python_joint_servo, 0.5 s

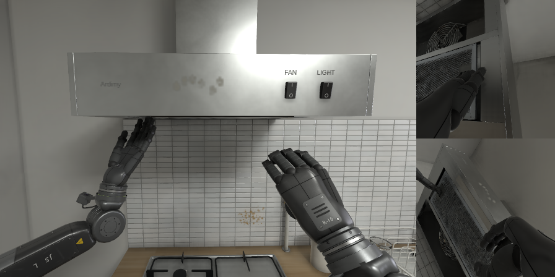R joints 77 56 -60 138 -25 -53 57, 447 -134 707, 99 4 14, -14 48 86, 25, tips 15 27 124, 21 67 125, 4 67 125, -12 67 121, -28 69 109. L joints 87 43 -76 89 -87 -62 -19, 524 230 799, -29 16 94, -83 45 -33, 29, tips 56 -104 74, 27 -143 97, 4 -153 102, -17 -145 97, -40 -123 85. Torso joints 372. Base. Head 0 5. Camera 86 0 809, 100 0 -9, 0 -100 0
right.servo_j([1.352, 0.976, -1.043, 2.410, -0.441, -0.934, 0.994])
right.gripper.move(0.025)
right.move_thumb(0.015, 0.027, 0.124)
right.move_index(0.021, 0.067, 0.125)
right.move_middle(0.004, 0.067, 0.125)
right.move_ring(-0.012, 0.067, 0.121)
right.move_little(-0.028, 0.069, 0.109)
left.servo_j([1.517, 0.748, -1.333, 1.558, -1.513, -1.083, -0.338])
left.gripper.move(0.029)
left.move_thumb(0.056, -0.104, 0.074)
left.move_index(0.027, -0.143, 0.097)
left.move_middle(0.004, -0.153, 0.102)
left.move_ring(-0.017, -0.145, 0.097)
left.move_little(-0.040, -0.123, 0.085)
torso.move(0.372)
base.move(0.000, 0.000, 0.000)
head.move(-0.001, 0.089)

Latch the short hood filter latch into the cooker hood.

right.move_thumb(0.016, 0.026, 0.124)
right.move_middle(0.004, 0.067, 0.126)
left.servo_j([1.515, 0.753, -1.331, 1.556, -1.517, -1.086, -0.331])
left.gripper.move(0.030)
left.move_thumb(0.056, -0.103, 0.075)
left.move_middle(0.005, -0.153, 0.101)
left.move_ring(-0.017, -0.143, 0.098)
